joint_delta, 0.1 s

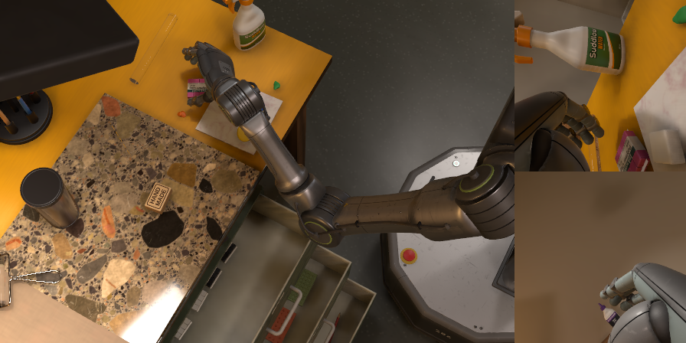R joints 83 -1 107 -1 -83 93, 688 66 1406, 55 84 3, 80 -53 27, 114, tips 18 -13 147, 25 124 148, 5 125 149, -15 125 145, -33 123 122. L joints 37 12 101 -150 79 118, 781 195 800, 64 19 -74, -36 93 -8, 80, tips 18 -6 148, 25 -105 149, 5 -105 149, -15 -105 145, -33 -108 129. Torso joints 554. Camera 165 849 2356, 23 -31 -92, -87 -49 -5

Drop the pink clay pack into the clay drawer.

L501486502464510526501t500500500i500500500m500500500r500500500l500500500
